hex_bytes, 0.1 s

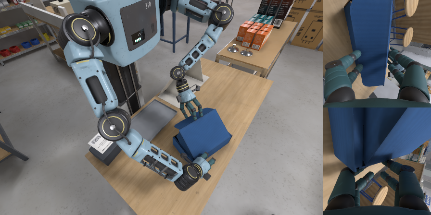R 172 711 284, 55 67 50, 49 -74 45, 16, tips 19 -16 131, 19 17 132, -19 15 131, -19 -15 131. L 124 595 476, 34 77 -54, 41 -64 -65, 61, tips 19 35 131, 19 -42 130, -19 -42 130, -19 34 131. Base. Camera 1566, -4 74 67, 100 6 0

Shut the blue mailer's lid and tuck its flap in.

800800800800800800D408008008008007EF8008008008008008008008018098168127F480479980080080080080F80080080F800800800800800800800
